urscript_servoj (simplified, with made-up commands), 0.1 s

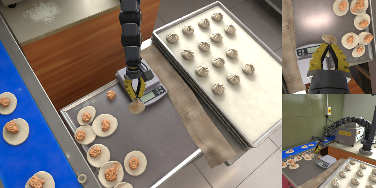R joints -61 24 2 11 14 11 154, 325 582 118, 16 52 -84, 95 -30 0, 0. Camera 577 818 761, -36 -31 -88, -81 57 13
servoj([-1.0605, 0.4253, 0.0348, 0.1869, 0.2470, 0.1900, 2.6927])
rq_move(255)

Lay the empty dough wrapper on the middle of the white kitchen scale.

servoj([-1.0629, 0.3807, 0.0163, 0.2287, 0.2127, 0.2106, 2.7018])
